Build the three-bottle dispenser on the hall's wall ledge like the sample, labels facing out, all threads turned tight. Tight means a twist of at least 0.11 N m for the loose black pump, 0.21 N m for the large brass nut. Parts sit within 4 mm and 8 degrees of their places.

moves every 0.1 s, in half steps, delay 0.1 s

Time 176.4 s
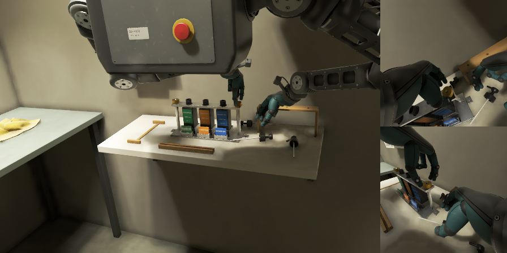C522 R554611527445584501501500600052t515513624i524580625m507580626r490540566e619546425 L536596544500600500465500406036t515479624i524428625m506427625r490460566e437560536

R492500482 L500432500e514482518
L500438500e514480518
L501464502
L500494500
L500508500
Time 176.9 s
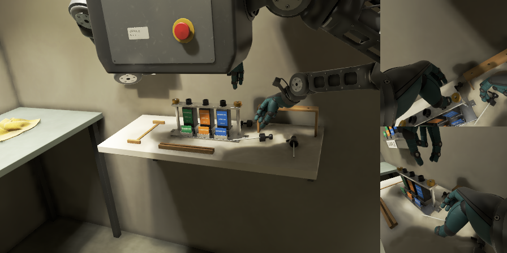C522 R553611524445584501502500600052t515513624i524580625m507580626r490540566e619545422 L536582544500600500465500406036t515479624i524428625m506427625r490460566e440556540

hold
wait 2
L499500498
Rt500497501i499504501m499495498
Rt500490501i496512501m498479487
Rt500481500i495520500m499467468
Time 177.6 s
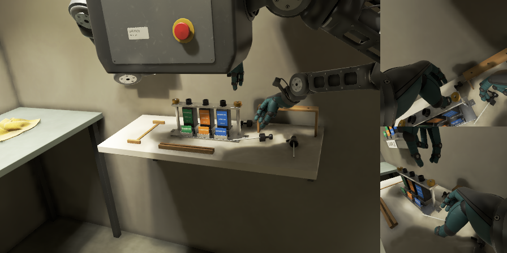C522 R553611524445583501501500600052t515513625i524581626m506579625r490540566e619545422 L536583544500600500465500406036t515479624i524428625m506427625r490460566e440556539

Rt500479498i494519498m500471460
Rt500484498i494513497m501485468
Ri496505498
Rm501498493
Rm501500495
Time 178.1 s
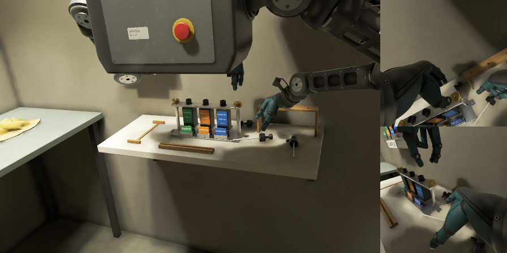C522 R553611524445583501501500600071t515488623i515605624m506543579r490540566e619545422 L536583544500600500465500406036t515479624i524428625m506427625r490460566e440556539

R501500502t500510501i500495501m500501495 L498500501
R504504509t500516501i500488501m500501497 L483500505500504500500
R507510521t500515501i500488501 L462498512500508500500
R511516530t500512500i500491499 L435498522500512500500
R514520531t500513500i500490499 L419498529500516500500
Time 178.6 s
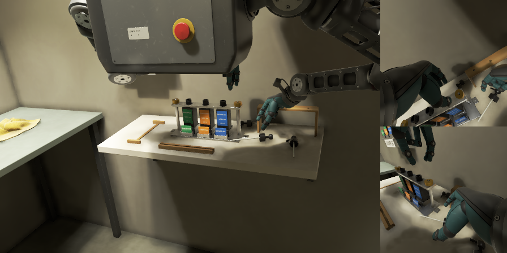C522 R554612526445584501501500600051t515502624i515593626m506543574r490540566e619546423 L532583545500600500462500407036t515479624i524428625m506427625r490460566e435556540

R510524522t500513500i500488500 L409498531500520500500e381462502
R502522510t500505500i500487500 L404496531500520500500e374450496
R501514502t500503500i500494500 L401496533500520500500
Rt500502500i500496500 L403498532500520500500
Ri500498500 L403498532500520500500
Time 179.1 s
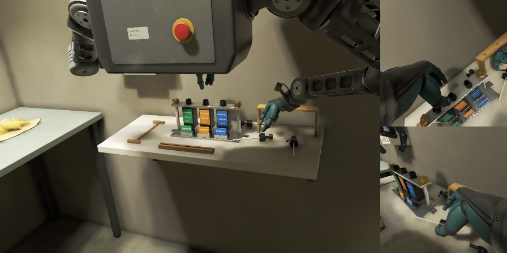C522 R556618531445583501501500600030t515515624i515577625m506543574r490540566e617549427 L505582554500600501445500416036t515479624i524428625m506427625r490460566e403545539

Rt500501500 L403496532500520500500
Rt501508499i501490499m500500498r500500499 L406498530498518501500
Rt500503500i500497500m500501500r500501500 L416500528498516501500
Rt500499500i500502500m500500501r500500501 L442508521500512500500
Rt499497500m500500501r500500501 L466516513500508500500
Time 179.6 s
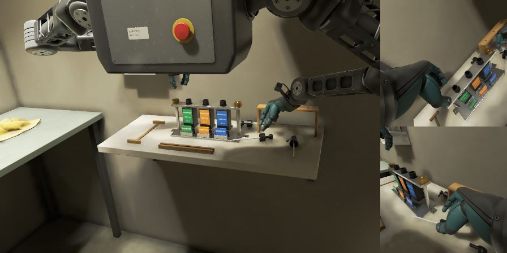C522 R555618531445583501501500600021t515521624i516570625m506543573r490540565e617549427 L483582562500600500433500426036t515479624i524428625m506427625r490460566e376523528

Rt500498500 L486514504
hold
L500500500
hold
R500502500
R500518500500502500500
R499534498500504500500
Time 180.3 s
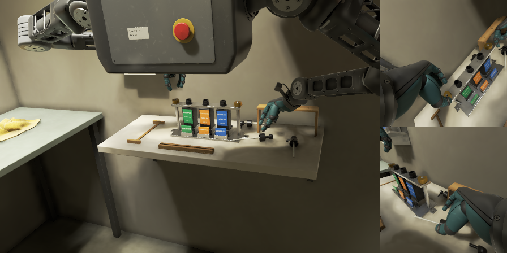C522 R556618531445584501501500600026t515518624i515576625m506544574r490540566e617549427 L478584563500600500430500428036t515479624i524428625m506427625r490460566e373519526

R499540498500504500500
R502538499
R502534499500502500500
R499530498
R499518498
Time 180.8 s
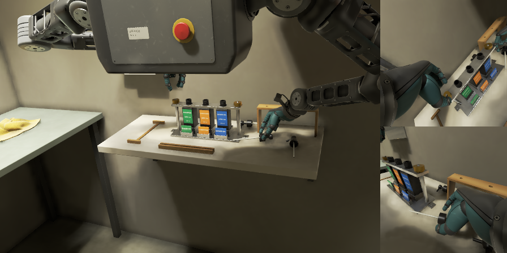C522 R556627531445583502504500600026t515518624i515576625m506544574r490540566e615552428 L478584563500600500430500428036t515479624i524428625m506427625r490460566e373519526

hold
hold
Rt500505500i500496500
hold
Rt500505500i500496500
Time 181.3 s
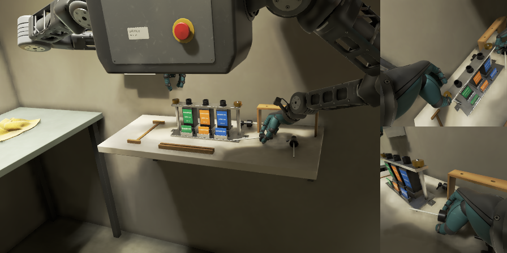C522 R556629531445583503504500600023t515521624i515574625m506543574r490540566e614553428 L478584563500600500430500428036t515479624i524428625m506427625r490460566e373519526

Rt500504500i500496500
Rt500504500i500496500
Ri500496500
Rt500504500i500496500
Rt500502500i500498500
Rt501509498i501491498m500500498r500500498
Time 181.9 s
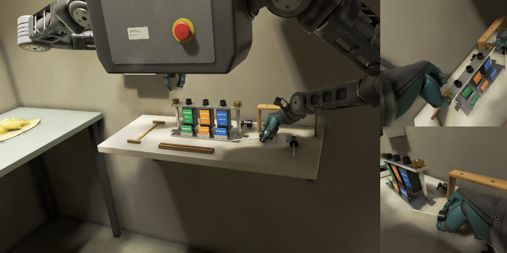C522 R556629531445583503504500600015t515526624i515569625m506543574r490540566e614553428 L478584563500600500430500428036t515479624i524428625m506427625r490460566e373519526

Rt501516495i502485495m500500497r500500497
Rt501518495i502483495m500500497r500500497
Rt501518495i502482495m500500497r500500497
Ri502483495m500500497r500500497
Rm500500497r500500497
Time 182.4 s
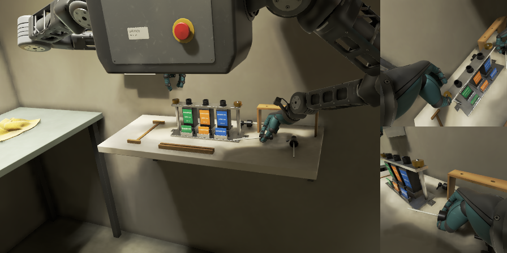C522 R556629531445583503504500600013t515527624i515567625m506544571r490540563e614553428 L478584563500600500430500428036t515479624i524428625m506427625r490460566e373519526

Rm500500497r500500497
R500498500
R498482501501500497500m500500497r500501497
R493462499502498495500
R477452493504494485500
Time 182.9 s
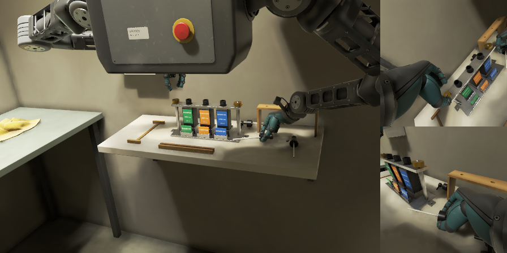C522 R555628531446584503504500600013t515527624i515567625m507544566r490541558e614553428 L478584563500600500430500428036t515479624i524428625m506427625r490460566e373519526

R463450490507490475500m500501498r500501499
R453452488509490470500
R453452488510490467500
R452452486509490466500
R451450487509490466500
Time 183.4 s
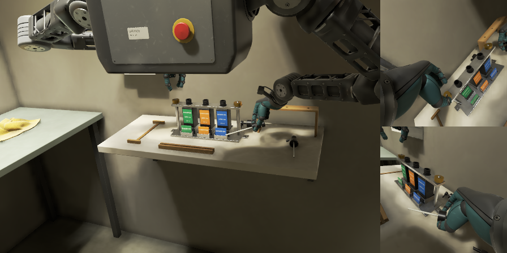C522 R547615528465594505496493600013t515527624i515567625m507545563r490542556e612556424 L478584563500600500430500428036t515479624i524428625m506427625r490460566e373519526

R451452487510488467500
R453452488510488467500
R457452493509488466500e478522534
R458454499509490466500e475524544
R462454503510490467500r500501499
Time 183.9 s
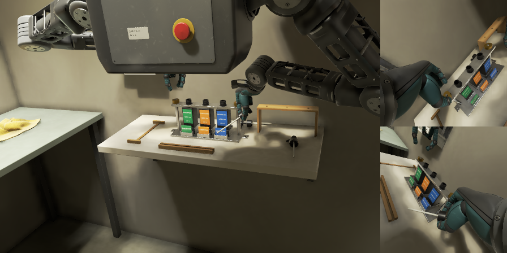C522 R535602525495599512483487598013t515527624i515567625m507545563r490542556e606562429 L478584563500600500430500428036t515479624i524428625m506427625r490460566e373519526

R464456507510488467500
R468456512509488466500
R471454519509490466500
R476454524510490467500
R480456529510488467500
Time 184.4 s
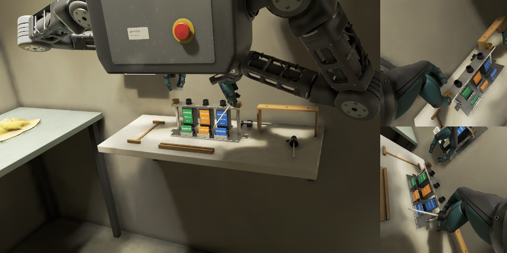C522 R527590528525594522470486594013t515527624i515567625m507545563r490543556e597567443 L478584563500600500430500428036t515479624i524428625m506427625r490460566e373519526

R482458534509488466500
R485458540509490466500
R488456542510490467500e479482571
R490456542510490467500
R491458543510490467500
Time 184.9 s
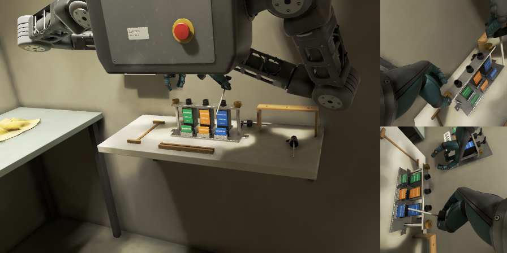C522 R524577537550580534456489589013t515527624i515567625m507545563r490543556e589566461 L478584563500600500430500428036t515479624i524428625m506427625r490460566e373519526

R488460542508490468500
R490460542508490468500
R491466539509490470500
R494488527506492480500
R497508512504496489500
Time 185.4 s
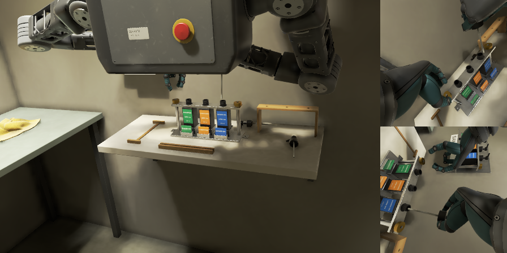C522 R522566549567559545446497584013t515527624i515567625m507545563r490543556e585560476 L478584563500600500430500428036t515479624i524428625m506427625r490460566e373519526

R500514504500498496500
hold
hold
hold
hold
hold
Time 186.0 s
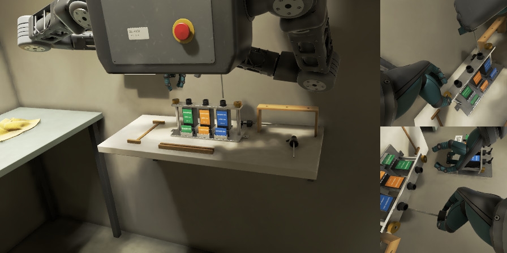C522 R521567551569555547445499583013t515527624i515567625m507545563r490543556e584559477 L478584563500600500430500428036t515479624i524428625m506427625r490460566e373519526

Rt502519494
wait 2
R500502500
R499506498503500501500
R499510498503498503500
R501512497
R500510500501500502500
R498510501
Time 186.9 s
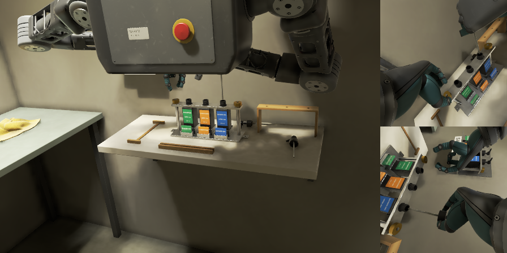C522 R521569551568555548444497583013t515528624i515567625m507545563r490543556e585560475 L478584563500600500430500428036t515479624i524428625m506427625r490460566e373519526

R500510500
R500510500
R500510500
hold
R500502500
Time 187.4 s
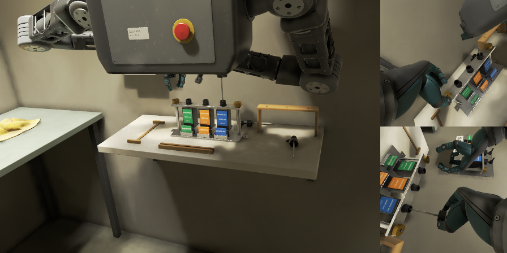C522 R521572551568555548444496583013t515528624i515567625m507545563r490543556e585560474 L478584563500600500430500428036t515479624i524428625m506427625r490460566e373519526

hold
hold
R499520498
R499540498e505504491
R501556497
R502560499
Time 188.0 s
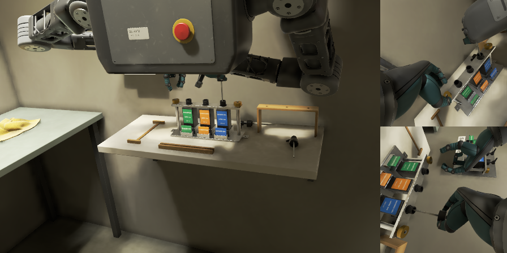C522 R521576550568555548444496583013t515528624i515567625m507545563r490543556e585561473 L478584563500600500430500428036t515479624i524428625m506427625r490460566e373519526

R500560500
R498552501
R498544501
R498536501
R499522498
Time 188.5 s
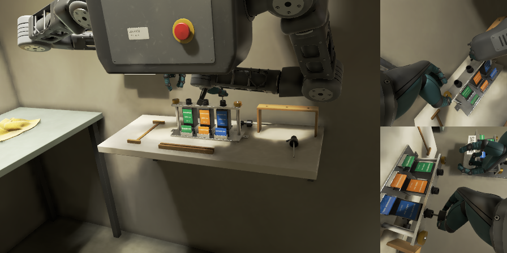C522 R521591551568555548444496583013t515528624i515567625m507545563r490543556e585564469 L478584563500600500430500428036t515479624i524428625m506427625r490460566e373519526

hold
hold
hold
R501500502
R501504502
R500508500
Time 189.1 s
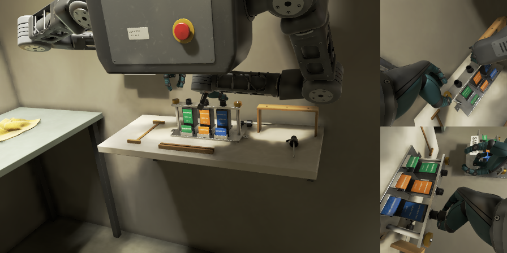C522 R521594551568555548444496583013t515528624i515567625m507545563r490543556e584565469 L478584563500600500430500428036t515479624i524428625m506427625r490460566e373519526

R497510499
R498510501
R500508500e502496504
R500508500
R500510500
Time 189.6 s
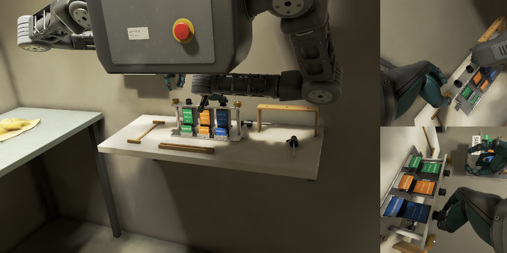C522 R521596551568555548444496583013t515528624i515567625m507545563r490543556e584565469 L478584563500600500430500428036t515479624i524428625m506427625r490460566e373519526

hold
R500504500
hold
hold
hold
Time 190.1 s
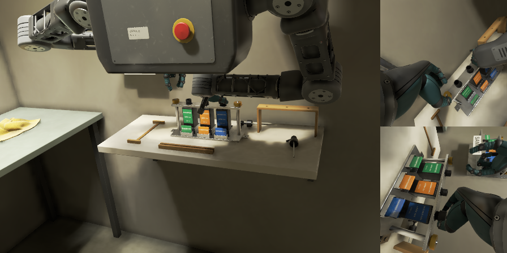C522 R521597551568555548444496583014t514527624i515567625m507545563r490543556e584565469 L478584563500600500430500428036t515479624i524428625m506427625r490460566e373519526

Rt502509498i501491498
Rt501500500i500499500
Rt500498500i500502500
Rt500496500i500504500
Rt500493500i500506500m500499503r500499502
Ri500506500m500500506r500498506
Ri500503500m500499507r500497507
Rt501499500m500500506r500498506
Rm500500505r500499505
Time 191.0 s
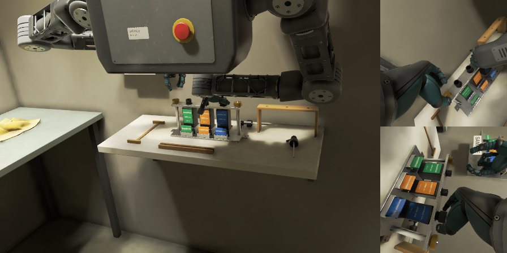C522 R521598551568555548444496583024t514520624i515574625m507544567r490541559e584565469 L478584563500600500430500428036t515479624i524428625m506427625r490460566e373519526

Rr500500503
hold
hold
R488484492501500502500m500500501
R478470484500502504500t500493500i500506500
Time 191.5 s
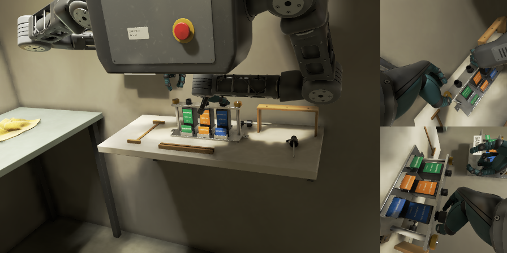C522 R521597551568555548444496583025t515519624i515575625m507544574r490540565e584565469 L478584563500600500430500428036t515479624i524428625m506427625r490460566e373519526

R478470485496508515500t500492500i500508500
R490476493491516524500
R497480497491520528500
R497484499491520530500
R500484500490520533500
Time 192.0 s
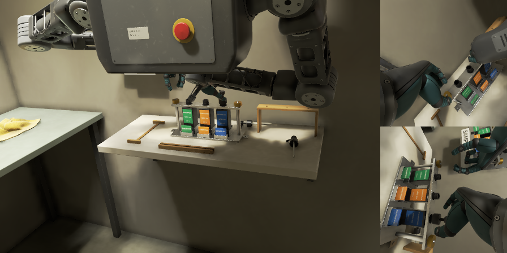C522 R517591548561570537455492589036t515512624i515582625m507544574r490540565e580567468 L478584563500600500430500428036t515479624i524428625m506427625r490460566e373519526

R502484499490520533500
R502486499492520532500
R502488499491520530500e493508494
R502486499490518531500
R503486501490520531500
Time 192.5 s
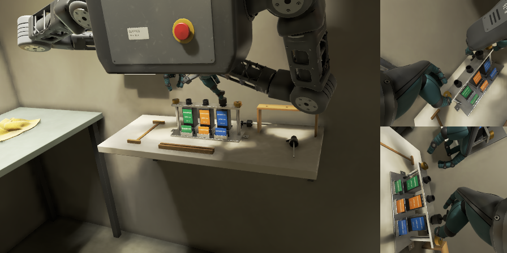C522 R517588547543588520475490596037t515512624i515583625m507544574r490540565e577570466 L478584563500600500430500428036t515479624i524428625m506427625r490460566e373519526

R502488499490520533500
R502488499492520532500
R504486498491520530500
R502488499490520531500
R502492499491518530500
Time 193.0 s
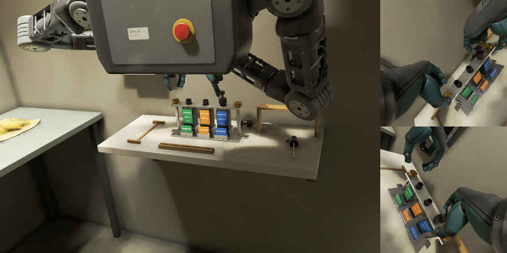C522 R516585546519598507494494600037t515512624i515583625m507544574r490540565e574573462 L478584563500600500430500428036t515479624i524428625m506427625r490460566e373519526

R504500498492516526500
R502516499495510518500
R500530500
R507524506501502502500
R512510512
